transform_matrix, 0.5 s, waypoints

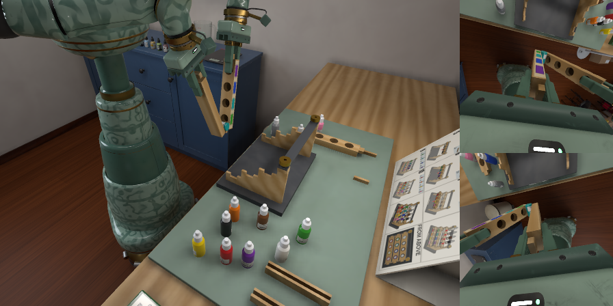R 456 -71 1059, 9 30 -95, 4 -95 -30, 21. L 458 77 1062, 9 -30 -95, -3 -95 30, 21. Base. Camera 843 -568 1347, -40 67 -63, 85 52 2
right matrix: 0.995 0.040 0.093 0.456 0.010 -0.953 0.301 -0.071 0.101 -0.299 -0.949 1.059; gripper: 0.021
left matrix: 0.995 -0.031 0.092 0.458 -0.002 -0.954 -0.299 0.077 0.097 0.297 -0.950 1.062; gripper: 0.021
base: 0.000 0.000 0.000

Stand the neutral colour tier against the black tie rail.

right matrix: 0.995 0.039 0.091 0.455 0.010 -0.953 0.304 -0.071 0.098 -0.302 -0.948 1.060; gripper: 0.000
left matrix: 0.995 -0.033 0.091 0.457 -0.005 -0.955 -0.297 0.076 0.097 0.295 -0.950 1.063; gripper: 0.000
base: 0.063 0.004 0.000
